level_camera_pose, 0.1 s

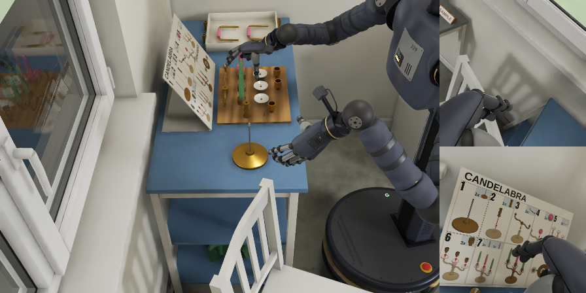R 18 1111 1469, -30 95 -5, -85 -24 48, 96, tips 15 -12 123, 23 106 124, 6 106 125, -10 40 66, -21 39 60. L 122 938 942, -39 55 74, 64 -42 65, 96, tips 15 12 123, 21 -106 124, 4 -106 125, -13 -107 122, -28 -104 102. Base. Camera 1332, -4 72 70, 100 6 0
R505778617470595495415476548096t500500500i500500500m500500500r500500500l500500500 L531735486461555574564458565096t500500500i500500500m500500500r500500500l500500500 B500500500

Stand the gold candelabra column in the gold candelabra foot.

R506779614475596485420488559096
